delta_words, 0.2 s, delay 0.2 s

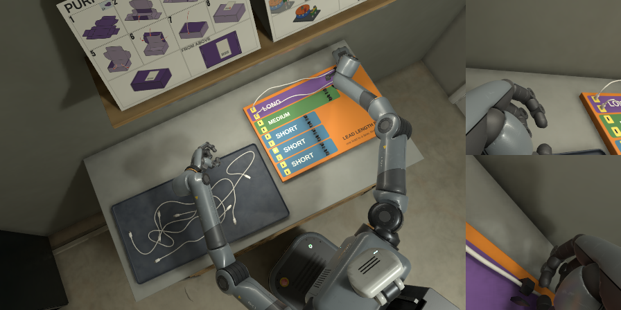R 405 1484 859, 34 94 8, -25 0 97, 1, tips 17 33 107, 25 58 108, 6 44 74, -13 40 65. L -136 1391 418, 72 64 25, 46 -17 -87, 9, tips 17 -29 108, 26 -65 109, 6 -44 75, -13 -40 67. Base. Camera 1508, -5 96 29, 100 5 0

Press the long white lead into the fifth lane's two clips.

R up 9 tipaway 0 open 5t500496500i500508501m500500501r500500501 L right 0 open 1t500500500i500499500m500500500r500500500 B500500500
